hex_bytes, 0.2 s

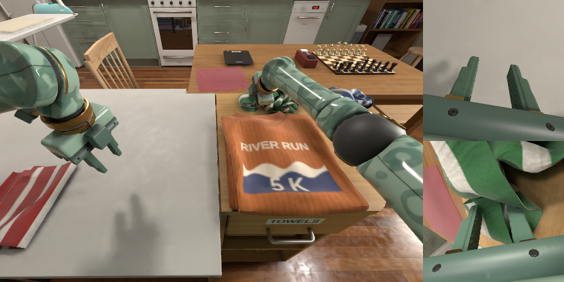R 168 382 605, -11 80 59, 14 60 -79, 33. L -239 314 246, -1 100 10, 35 -9 93, 39. Base. Head 0 46. Camera 1169, 0 72 70, 100 0 0

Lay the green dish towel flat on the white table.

80080180080D8017FEB2A800800800800800800A5A800800800800800
